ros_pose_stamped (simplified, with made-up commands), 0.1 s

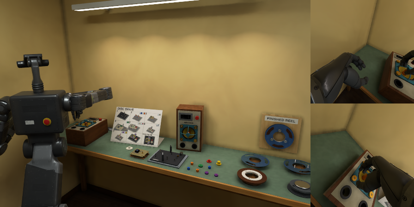R 464 -80 200, 1 0 -100, 97 -25 0, 31, tips 15 24 124, 24 70 126, 7 70 125, -10 40 66, -21 39 59. L 403 131 221, 25 -66 -71, -94 -35 0, 29, tips 15 -25 124, 24 -68 125, 6 -69 126, -10 -40 66, -21 -39 60. Base. Camera -1505 -610 836, 96 -7 -26, -8 -100 -2
right_pose: {position: {x: 0.4641, y: -0.0798, z: 0.2004}, orientation: {x: 0.791, y: 0.612, z: 0.003, w: 0.000}}
right_gripper: {position: 0.0313}
right_thumb: {thumb_x: 0.0148, thumb_y: 0.0235, thumb_z: 0.1242}
right_index: {index_x: 0.0238, index_y: 0.0697, index_z: 0.1256}
right_middle: {middle_x: 0.0066, middle_y: 0.0699, middle_z: 0.1252}
right_ring: {ring_x: -0.0100, ring_y: 0.0400, ring_z: 0.0658}
right_little: {little_x: -0.0209, little_y: 0.0393, little_z: 0.0594}
left_pose: {position: {x: 0.4034, y: 0.1309, z: 0.2212}, orientation: {x: 0.758, y: -0.528, z: 0.314, w: 0.219}}
left_gripper: {position: 0.0291}
left_thumb: {thumb_x: 0.0152, thumb_y: -0.0247, thumb_z: 0.1242}
left_index: {index_x: 0.0236, index_y: -0.0683, index_z: 0.1249}
left_middle: {middle_x: 0.0061, middle_y: -0.0692, middle_z: 0.1258}
left_ring: {ring_x: -0.0098, ring_y: -0.0401, ring_z: 0.0661}
left_little: {little_x: -0.0211, little_y: -0.0386, little_z: 0.0600}
base: {forward: 0.0000, left: 0.0000, turn_left: 0.000}

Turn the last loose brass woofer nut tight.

right_pose: {position: {x: 0.4628, y: -0.0859, z: 0.2024}, orientation: {x: 0.795, y: 0.607, z: 0.011, w: -0.004}}
right_gripper: {position: 0.0324}
right_thumb: {thumb_x: 0.0149, thumb_y: 0.0235, thumb_z: 0.1242}
right_index: {index_x: 0.0238, index_y: 0.0707, index_z: 0.1256}
right_middle: {middle_x: 0.0066, middle_y: 0.0709, middle_z: 0.1252}
right_ring: {ring_x: -0.0100, ring_y: 0.0400, ring_z: 0.0657}
right_little: {little_x: -0.0214, little_y: 0.0394, little_z: 0.0590}
left_pose: {position: {x: 0.4034, y: 0.1310, z: 0.2212}, orientation: {x: 0.758, y: -0.528, z: 0.314, w: 0.219}}
left_gripper: {position: 0.0292}
left_thumb: {thumb_x: 0.0152, thumb_y: -0.0241, thumb_z: 0.1242}
left_ring: {ring_x: -0.0098, ring_y: -0.0402, ring_z: 0.0655}
left_little: {little_x: -0.0208, little_y: -0.0386, little_z: 0.0600}
base: {forward: 0.0000, left: -0.0001, turn_left: 0.000}
